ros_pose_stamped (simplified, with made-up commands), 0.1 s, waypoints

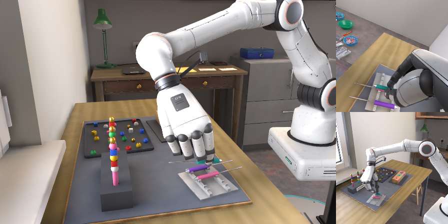R 517 338 82, -28 -20 -94, -23 96 -13, 0, tips 21 55 176, 23 80 178, 9 63 94, -14 58 83, -31 58 75. Base. Camera 623 981 427, -2 -94 -33, -100 2 0
pose: {position: {x: 0.5173, y: 0.3382, z: 0.0815}, orientation: {x: 0.105, y: -0.979, z: 0.083, w: 0.154}}
gripper: {position: 0.0000}
thumb: {thumb_x: 0.0214, thumb_y: 0.0548, thumb_z: 0.1762}
index: {index_x: 0.0231, index_y: 0.0797, index_z: 0.1778}
middle: {middle_x: 0.0092, middle_y: 0.0631, middle_z: 0.0936}
ring: {ring_x: -0.0139, ring_y: 0.0584, ring_z: 0.0834}
little: {little_x: -0.0308, little_y: 0.0582, little_z: 0.0754}
base: {forward: 0.0000, left: 0.0000, turn_left: 0.000}

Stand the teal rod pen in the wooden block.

pose: {position: {x: 0.5268, y: 0.2947, z: 0.0912}, orientation: {x: 0.026, y: -0.990, z: 0.115, w: 0.072}}
thumb: {thumb_x: 0.0224, thumb_y: 0.0640, thumb_z: 0.1733}
index: {index_x: 0.0240, index_y: 0.0707, index_z: 0.1750}
middle: {middle_x: 0.0092, middle_y: 0.0641, middle_z: 0.0896}
ring: {ring_x: -0.0139, ring_y: 0.0590, ring_z: 0.0813}
little: {little_x: -0.0307, little_y: 0.0588, little_z: 0.0731}
base: {forward: -0.0005, left: 0.0000, turn_left: 0.000}
